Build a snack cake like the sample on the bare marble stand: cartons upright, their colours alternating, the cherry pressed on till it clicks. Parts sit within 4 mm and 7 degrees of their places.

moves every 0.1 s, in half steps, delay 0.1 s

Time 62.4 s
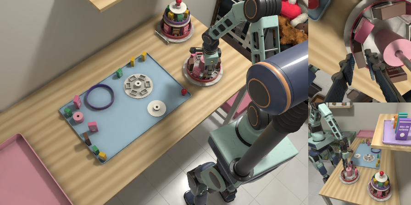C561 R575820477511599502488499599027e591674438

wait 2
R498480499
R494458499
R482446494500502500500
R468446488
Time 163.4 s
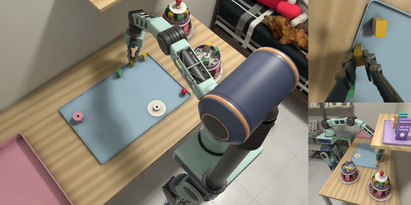C561 R477829502490599490597508477018e522718440

R528450484499496497500
R547448474498490499500
R570448467500484500500
R584450463499482497500
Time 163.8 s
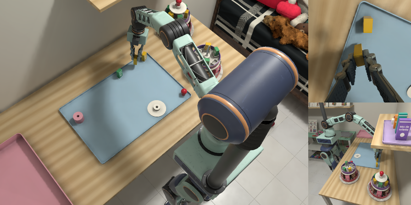C561 R485818498491599490598507482018e527701437

R591450463498480496500
R591452467498480496500
R592454473499480497500
R596452477499478497500
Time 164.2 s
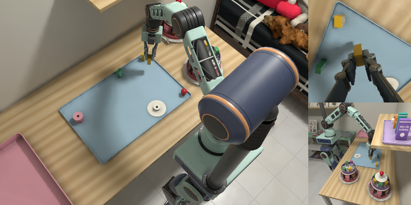C561 R505808491494599489600505496018e537684432

R595452484498480496500
R597452489498480496500e554458483
R601452494499480495500
R600452498500480496500
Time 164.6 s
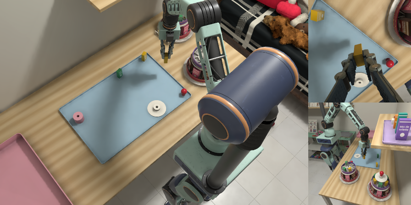C561 R526797487498599489599504512018e548673427

R596454503499480497500
R593458508499480497500
R588472512499482497500
R576490512499484497500
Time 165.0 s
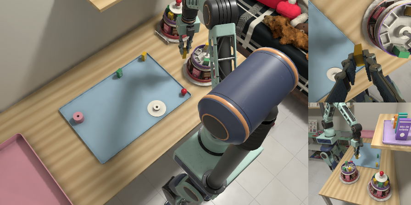C561 R547787488501599489596502527018e558668424

R565518515499486497500
R550540513499490497500
R530546508501494498500
R515540502
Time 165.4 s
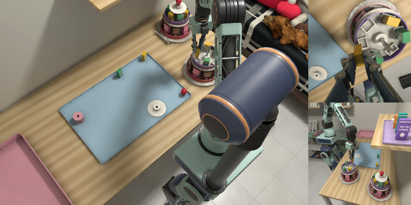C561 R560792491504599489593501536018e562671428

R504522500
hold
hold
hold
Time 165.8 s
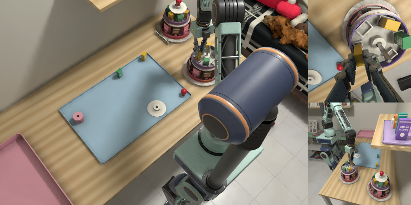C561 R561796491504599489593500536018e562673429

hold
hold
R500498500
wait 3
R500506500499498502500
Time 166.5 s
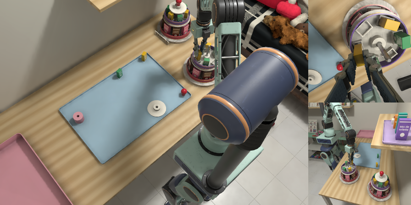C561 R561796491504599490593500536018e562672429

R500512500499496502500
R499516502
R499516502
R500516500
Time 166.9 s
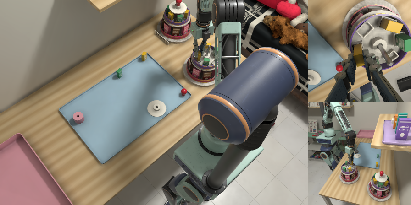C561 R561799491503599489593501538018e562674431

R501516498
R501512498
R500508500
hold
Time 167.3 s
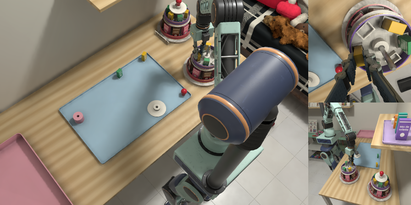C561 R561802491503599489593501538018e562675432

hold
R500500500500500500509
hold
hold
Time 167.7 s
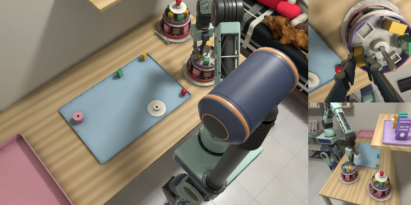C561 R561802491503599489593501538027e562675432

hold
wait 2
R500480500
R496460500
R480446498503506502500
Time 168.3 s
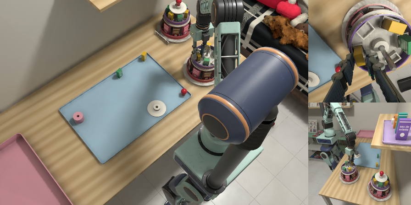C561 R561799491503599489593501538027e562673430

R463446497505510503500
R443462495508514502500
R426484492511520504505
R412506493514526504500
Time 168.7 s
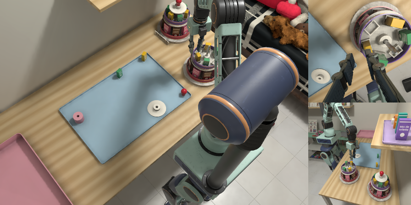C561 R551789490501600494596501530027e558667423

R401520491517528503500
R393528489520528502500
R391528488520530502500
R393526489520530502500
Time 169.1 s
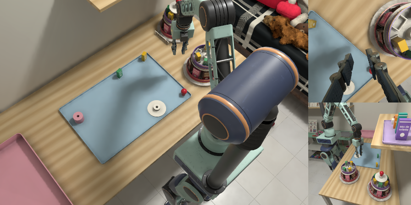C561 R530794488499600508600500509032e545666418

R393528489521530500500
R393528489520530498500
R392526490520530498500
R392526490520530498500
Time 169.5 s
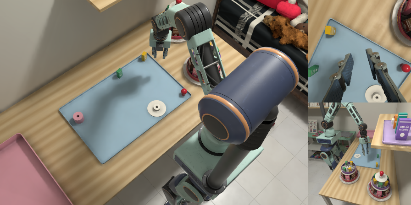C561 R506800485503598522599500486032e524671411

R393526489519530495500
R393526489519530495500
R393526489520530493500
R397526491518530492500
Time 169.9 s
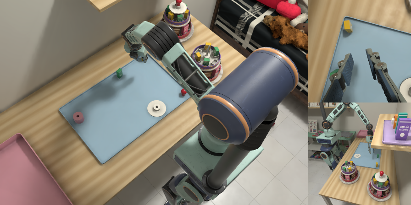C561 R483806483513593533593500464032e501685399

R397528491518528492500
R414536492516524493500
R437544493512516495500
R463546497506510497500
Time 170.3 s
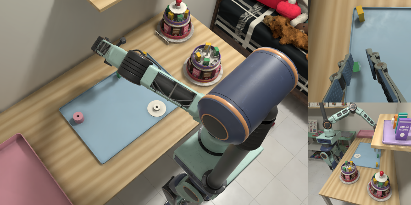C561 R463813481526588540584500446032e486707392

R482540499503504499500
R495522501
hold
R500500500
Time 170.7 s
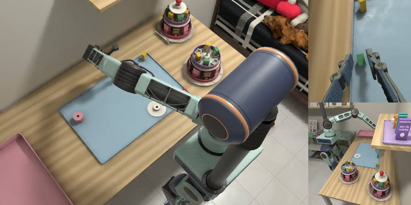C561 R459819481528587541583500444032e485713393

hold
R501502498
R501510498
R498522499
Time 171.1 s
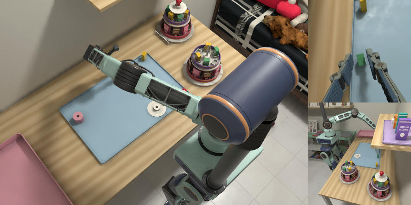C561 R459820481528587541583500444032e485713393

R498536499
R500544500
R500536500
R499522502
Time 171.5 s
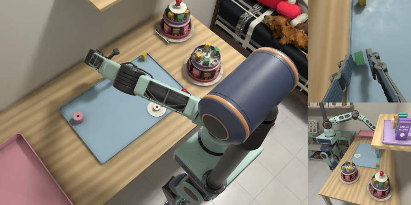C561 R459828481528587541583500444032e484719394

R500508500
hold
hold
R500500500500502500485
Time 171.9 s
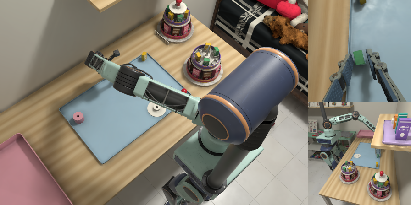C561 R459830481528587541583500444032e484720394

hold
hold
hold
hold
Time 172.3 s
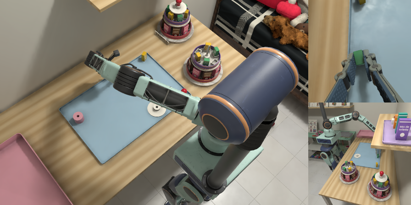C561 R459830481528587541582500443018e484720394

hold
R503482502
R511464502
R527452504
R548452509
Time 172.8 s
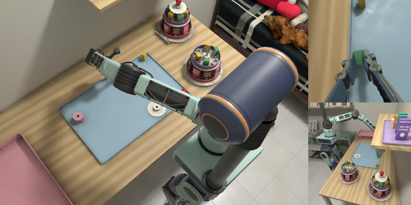C561 R462823481528587541582500443018e485714393

R568456514500502500500
R587460518
R595462520500502500500
R596462521
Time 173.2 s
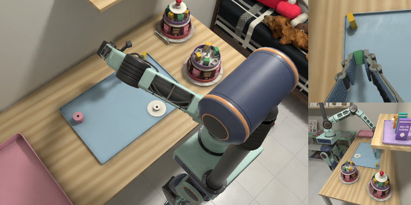C561 R479814485528587541582501443018e490700393

R593464519
R596464519499502497500
R596464519499504497500
R595462520
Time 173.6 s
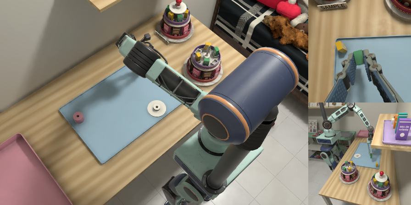C561 R500806489529587541581500442018e497688396

R596462521500502500500
R595464520500502500500
R593464519
R596462519500504500500
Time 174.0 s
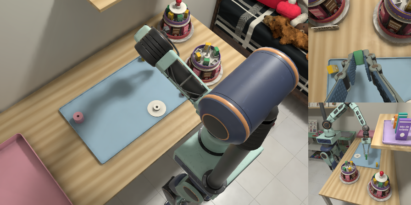C561 R521798494529587540581501441018e507679400

R596462519500504500500
R597462520
R595464520
R590468520500502500500
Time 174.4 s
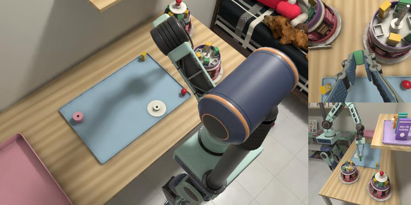C561 R542790498529587540580501440018e519670404

R584480519
R570498515499502497500
R560522512499502497500
R547540511
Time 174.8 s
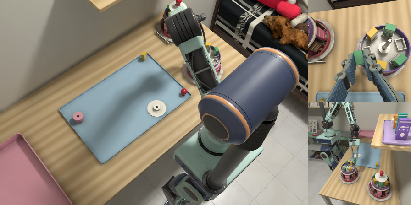C561 R558789501530587539579500439018e527669410

R529544505
R513538501
R503520499
hold
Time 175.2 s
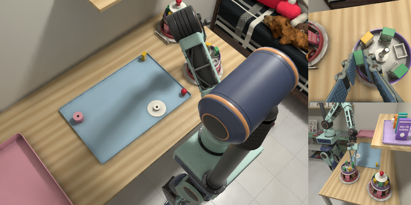C561 R562797502531587539579500439018e527673415

hold
R498504499500502500500
R498512499
R498516499
R500516500
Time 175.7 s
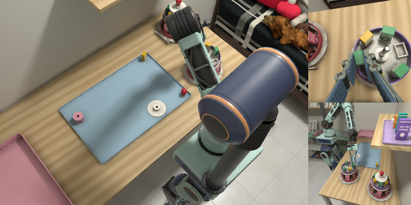C561 R562799502531587539578500438018e526674416

R500516500
R499514502
R500510500
R500508500
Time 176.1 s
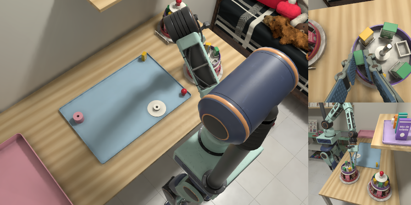C561 R562802502531587539578500438018e525676418

hold
hold
hold
R500500500498500499509
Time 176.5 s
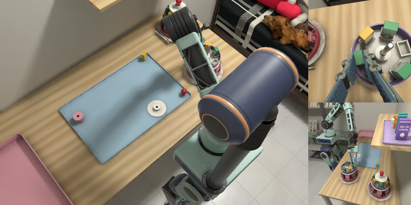C561 R562803502531587539578500438018e525676418

hold
hold
hold
hold
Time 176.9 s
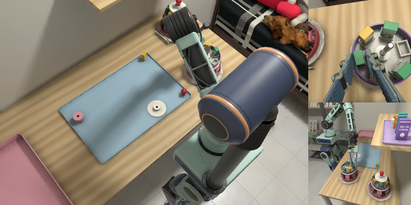C561 R562803502531587538578499438027e525677418

hold
R500482500502502501500
R497462501
R486446501496500502500
R471444502494498503505e529462478
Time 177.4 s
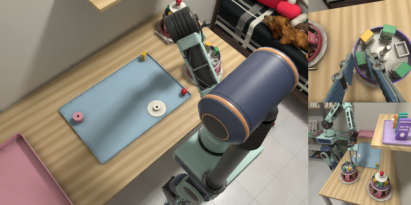C561 R561795502531587538578500437027e527672415

R454454508492496507500e527472486
R439476509489494507500e517488498
R424504511488494509500e508506514
R414524512487494511500e501520526
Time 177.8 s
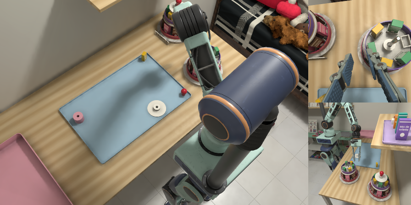C561 R548790504524591532580500440032e531669414

R410536512484492512500e496532535
R404540514483490513500
R402544513483492513500
R402544513483492513500
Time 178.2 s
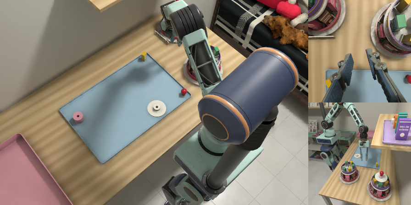C561 R528798507515596522584499445032e529678422

R401544512483490513500
R402542513484490512500
R401542514482492511500
R407544513484492512500
